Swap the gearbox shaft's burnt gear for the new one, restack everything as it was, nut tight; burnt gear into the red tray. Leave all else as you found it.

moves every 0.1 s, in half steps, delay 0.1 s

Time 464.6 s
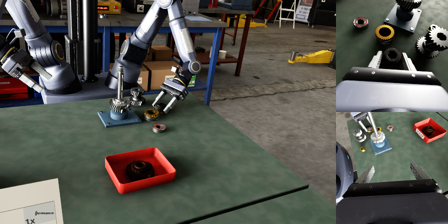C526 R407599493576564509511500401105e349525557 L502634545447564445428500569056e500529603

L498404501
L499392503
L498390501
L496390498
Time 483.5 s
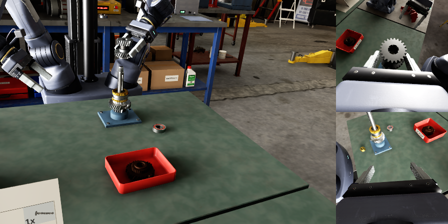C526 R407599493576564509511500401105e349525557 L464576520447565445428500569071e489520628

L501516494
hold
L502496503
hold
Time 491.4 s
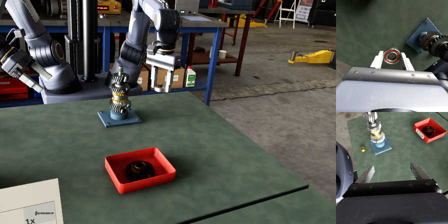C526 R407599493576564509511500401105e349525557 L500593506500600500415500552048e477533581

L435414528
L417438534500500500500
L404462540
L398482544
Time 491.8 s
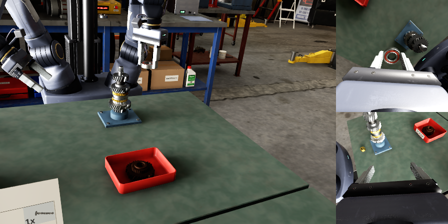C526 R407599493576564509511500401105e349525557 L483579512500600500415500552048e470527589

L399500543
L412510537
L441520526
L473526513
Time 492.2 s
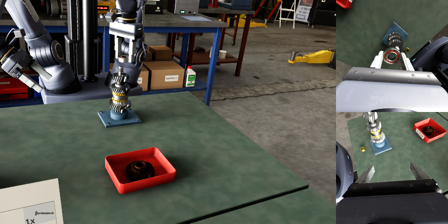C526 R406599493576564509511500401105e349525556 L466580519500600500415500552048e465523597

L493518504
hold
hold
hold
hold
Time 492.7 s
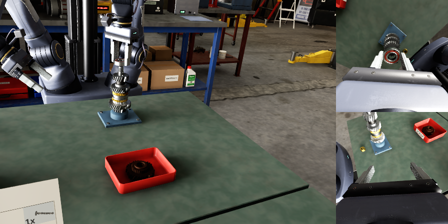C526 R407599493576564509511500401105e349525556 L464583519500600500415500552048e464522598

hold
L502498503
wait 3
L500510504
L500524504
L502532503
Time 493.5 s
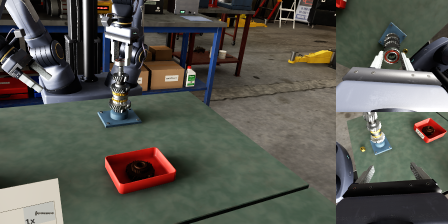C526 R407599493576564509511500401105e349525557 L464585520500600500415500552048e464522598

L501534502
L501530502
L499524503
L500522504
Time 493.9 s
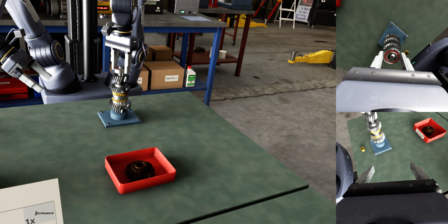C526 R406599493576564509511500401105e349525556 L464591519500600500415500552048e464522597

L500530504
L502536503
L502536503
L502528503
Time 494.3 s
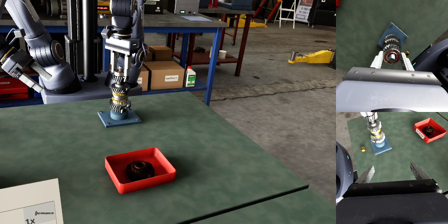C526 R406599493576564509511500401105e349525556 L464594520500600499415500552049e464522597

L502526503
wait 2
L502512503
L502502503500500500522
L502500503
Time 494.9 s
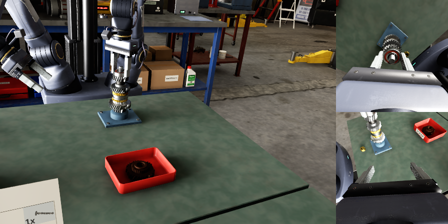C526 R406599493576564509511500401105e349525556 L464594520500600500415500552048e464523597

hold
hold
hold
L499496503
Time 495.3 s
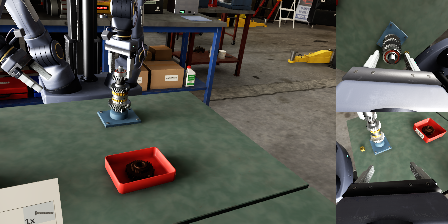C526 R407599493576564509511500401105e349525557 L464594520500600500415500552070e464523597

hold
hold
hold
L502478503
L500454504
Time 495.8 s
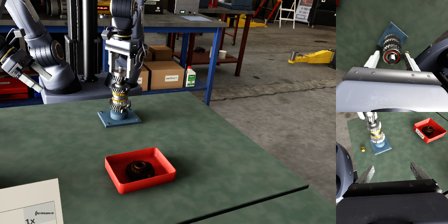C526 R407599493576564509511500401105e349525557 L464594520500600500415500552070e464522598

L498438511
L493442523500500500480
L482472554
L470508583
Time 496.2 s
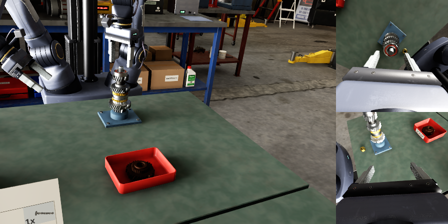C526 R407599493576564509511500401105e349525556 L463582523500600499415500552070e465520604

L466540595
L469560589
L476578570502500499500
L481590552
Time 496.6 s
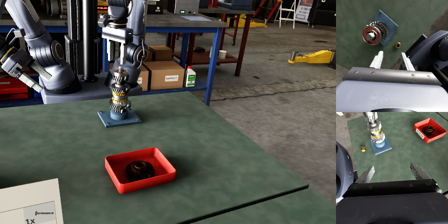C526 R407599493576564509511500401105e349525556 L456592541500600499415500552050e469517618

L488598536
L491598527
L495598518
L498594511
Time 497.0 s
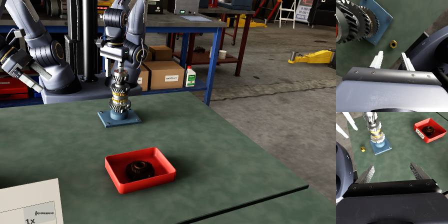C526 R407599493576564509511500401105e349525556 L454613548501600500415500552050e466517615

L498590508
L499572506
L500542504
L502516503
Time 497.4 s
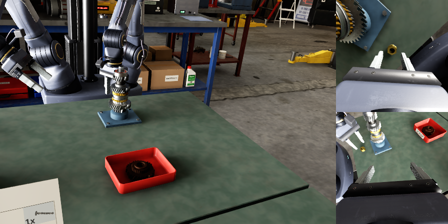C526 R407599493576564509511500401105e349525556 L453631549501600500415500552050e462519606

L501502502
hold
hold
L500512500
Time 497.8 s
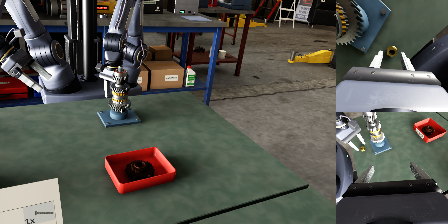C526 R407599493576564509511500401105e349525556 L453632549500600500415500552050e462520606

L500524500
L501526502
L499520503
L499512503
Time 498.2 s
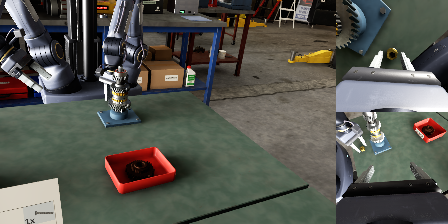C526 R407599493576564509511500401105e349525556 L453637549500600500415500552050e460521602

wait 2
L501498502500500500460
L501498502500500500460
L501500502498500501460
L501500502498500501460
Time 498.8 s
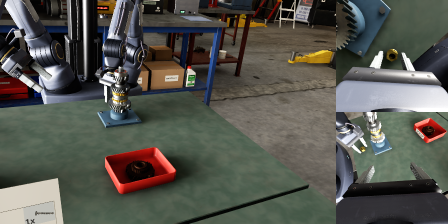C526 R407599493576564509511500401105e349525556 L453637549500600500415500552038e460521602

L501498502500500500469
hold
hold
hold
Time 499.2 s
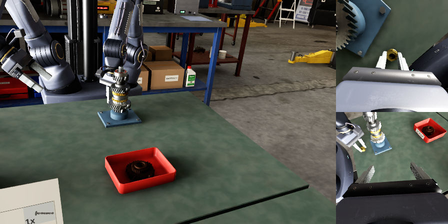C526 R407599493576564509511500401105e349525556 L453637549500600500415500552029e460521601

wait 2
L501482502
L501458502
L500428504
L500404504
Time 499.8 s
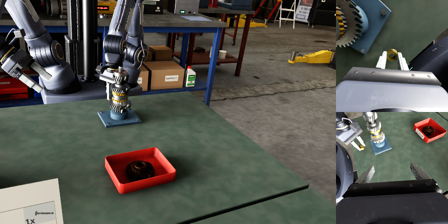C526 R407599493576564509511500401105e349525556 L453629549500600500415500552029e463519607

L501390502
L501392502
L502390499500498500500
L504394495500496500500
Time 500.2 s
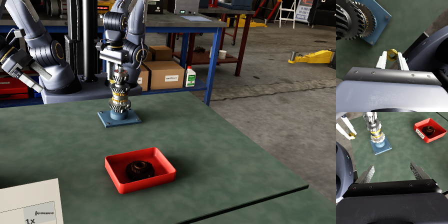C526 R407599493576564509511500401105e349525556 L453606549500600499414500552029e469517620

L506396487500494500500
L508398476502490499500
L515410460502482499500
L523422443500474500500
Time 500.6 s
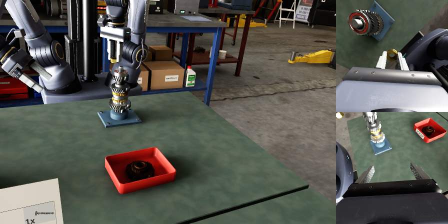C526 R407599493576564509511500401105e349525556 L455584543500600500410500544029e469517620

L527450428500468500500
L533474417500464500500
L533498415500464500500
L531512426498468501500
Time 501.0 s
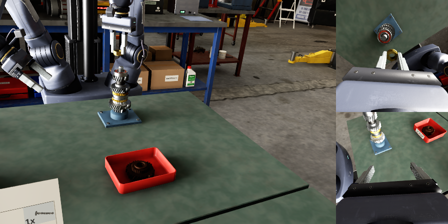C526 R407599493576564509511500401105e349525556 L461577528500600501403500524029e464519609

L519522455497480499500
L508526483497492499500
L503516498
L501506502
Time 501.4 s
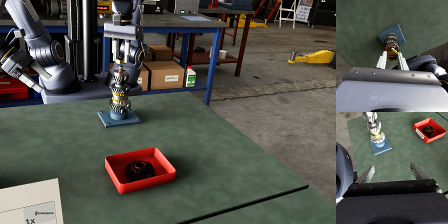C526 R406599493576564509511500401105e349525557 L464582519500600500401500512029e461522598

L501500502500500500500
hold
L500500504
L500510504
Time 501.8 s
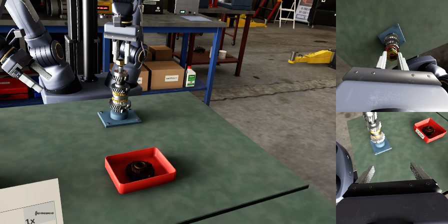C526 R407599493576564509511500401105e349525557 L464583519500600500401500512029e461522598

L500520504
L502524503
L502522503500508500500e491502497
L500512504500550500500e496502498
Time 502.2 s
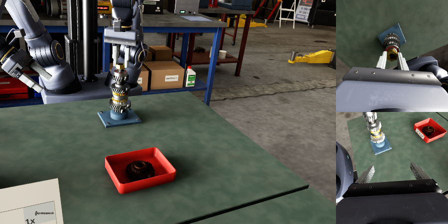C526 R407599493576564509511500401105e349525556 L464587520500600500401500514029e461522598

L499504503500594500500
L499502503500618500500
L499502503500622500500
L499502503500624500500
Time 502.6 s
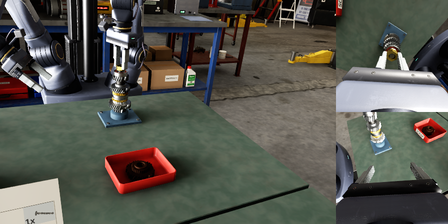C526 R407599493576564509511500401105e349525557 L464588520500600500439500579029e465522598

L500502504500622500500
L500502504500624500500
L500502504500624500500
L500500504500622500500
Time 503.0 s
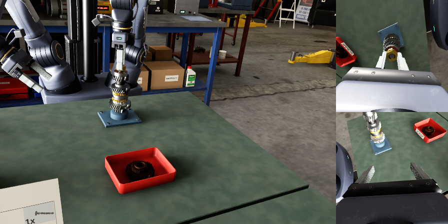C526 R407599493576564509511500401105e349525557 L464588520500600500512500599029e470523598

L502500503500624500500
L502500503500622500500
L502500503500622500500
L502500503500624500500
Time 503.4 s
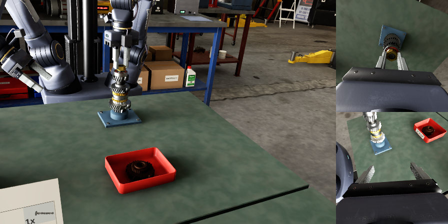C526 R406599493576564509511500401105e349525557 L464588520500600500591500541029e477524597

L502500503500620500500
L502500503500622500500
L502500503500620500500
L501500502500622500500
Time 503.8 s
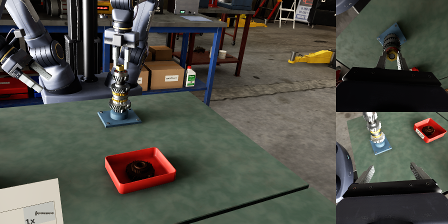C526 R407599493576564509511500401105e349525557 L464588520500600500589500455029e482525597

L501500502500622500500
L501500502500620500500
L501500502500622500500
L501500502500620500500
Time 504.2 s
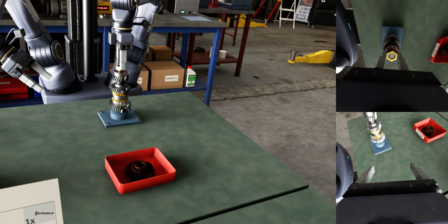C526 R407599493576564509511500401105e349525557 L465588520500600500521500402029e486527595

L501500502500624500500
L501500502500624500500
L501500502500622500500
L501500502500624500500
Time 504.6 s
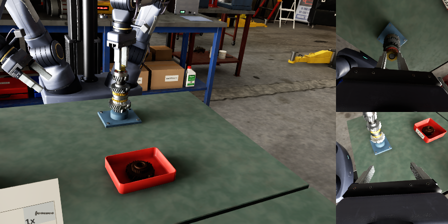C526 R407599493576564509511500401105e349525557 L465588520500600500437500422029e491529594

L499500503500624500500
L499500503500620500500
L499500503500612500514
L499498503500570500500
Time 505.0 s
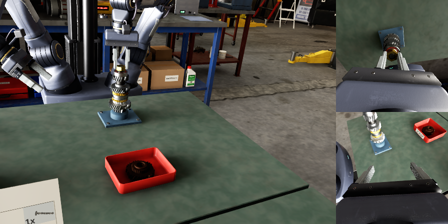C526 R407599493576564509511500401105e349525557 L464588520500600500400500500029e495532592

L501498502500526500500
hold
hold
L499500503
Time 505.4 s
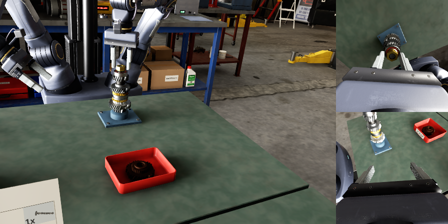C526 R407599493576564509511500401105e349525557 L464588520500600500401500512043e496532591

hold
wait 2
L499498503500450500500
L499498503500400500500
L499498503500380500500
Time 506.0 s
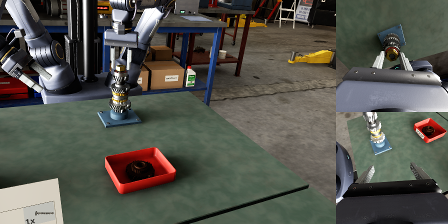C526 R407599493576564509511500401105e349525557 L464588520500600500401500487043e495532592

L502498503500378500500
L502498503500376500500
L501498502498378501500
L499500503500378500500
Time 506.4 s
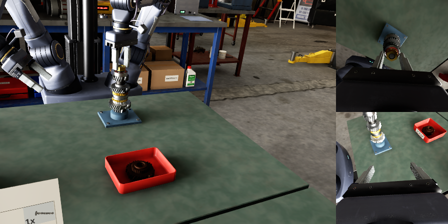C526 R407599493576564509511500401105e349525557 L464588520500600500458500409043e490528594

L500500504500380500500
L501498502500380500500
L501498502500378500500
L501498502500378500500
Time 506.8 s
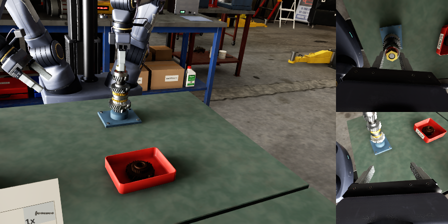C526 R407599493576564509511500401105e349525557 L464588520500600500545500411043e485526595

L500498504500380500500
L500498504500376500500
L499500503500380500500
L501500502500378500500
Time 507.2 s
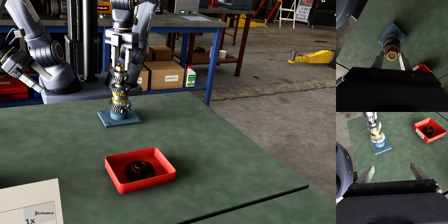C526 R407599493576564509511500401105e349525557 L464588520500600500598500479043e481525597

L501498502500378500500
L499498503500380500500
L499498503500378500500
L502500503500378500500
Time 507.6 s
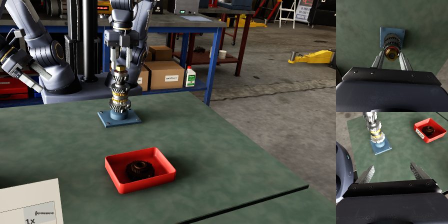C526 R407599493576564509511500401105e349525557 L464588520500600500577500564043e476524597

L502500503500380500500
L499500503500380500500
L499498503500378500500
L501498502500380500500
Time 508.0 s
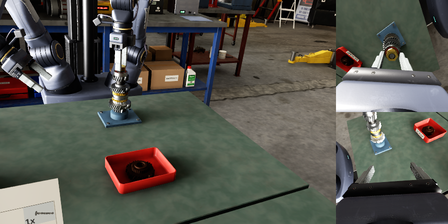C526 R407599493576564509511500401105e349525557 L464588520500600500499500600043e471523598

L502498503498376501500
L500498504499380498500
L500498504500378500500
L501500502500376500500
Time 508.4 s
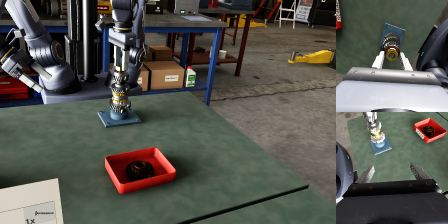C526 R407599493576564509511500401105e349525557 L464588520500600500421500562043e465522598

L501500502500386500460
L499498503500428500460
L501498502500474500460
hold
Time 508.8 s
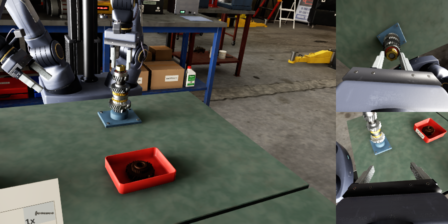C526 R406599493576564509511500401105e349525557 L464588520500600500401500511029e461522598

L502500503500500500470
hold
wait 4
L502500503500550500500
L502500503500600500500
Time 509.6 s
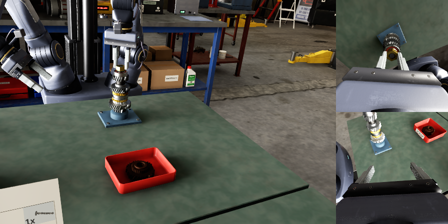C526 R406599493576564509511500401105e349525557 L464588520500600500401500515029e462522598

L502500503500618500500
L502500503500620500500
L502500503498622501500
L502500503498620501500
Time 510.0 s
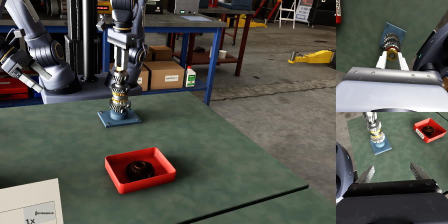C526 R406599493576564509511500401105e349525557 L464588520500600500449500586029e468522598

L502500503500620500500
L502500503500624500500
L500500504500622500500
L500500504500622500500
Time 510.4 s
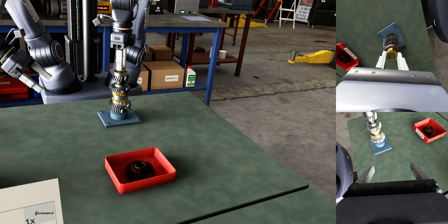C526 R406599493576564509511500401105e349525557 L464588520500600500535500594029e474523598

L500500504500622500500
L500500504500622500500
L502500503500624500500
L502500503500622500500
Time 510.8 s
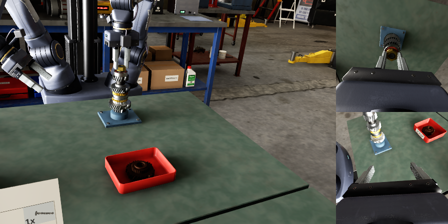C526 R407599493576564509511500401105e349525557 L464588520500600500595500533029e479524597

L502500503500624500500
L502500503500620500500
L502500503500624500500
L502500503500620500500
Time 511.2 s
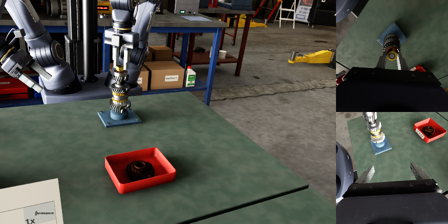C526 R406599493576564509511500401105e349525557 L464588520500600500584500445029e484526596

L502500503500622500500
L502500503500622500500
L502500503500620500500
L502500503500622500500
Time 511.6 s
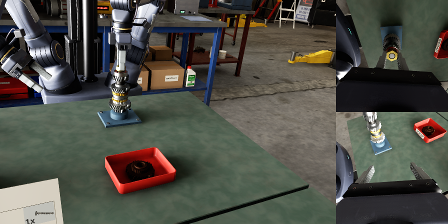C526 R406599493576564509511500401105e349525557 L464588520500600500510500400029e488528595

L502500503500622500500
L502500503500622500500
L502500503500622500500
L502500503500622500500
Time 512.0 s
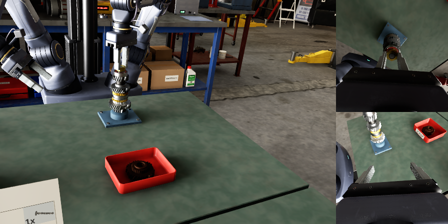C526 R406599493576564509511500401105e349525557 L464588520500600500428500431029e493530593

L502500503500620500500
L502500503500614500514
L502500503500572500500
L502500503500526500500
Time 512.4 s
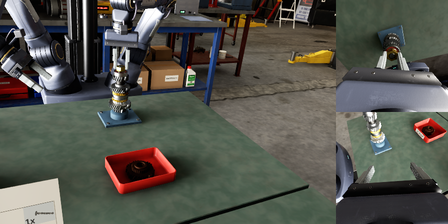C526 R407599493576564509511500401105e349525557 L464588520500600500400500506029e497533592

L502500503500504500500
hold
hold
hold
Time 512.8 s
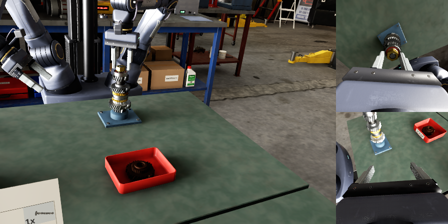C526 R407599493576564509511500401105e349525557 L465588520500600500401500511043e497533592

hold
hold
L499498503
hold
L497498502
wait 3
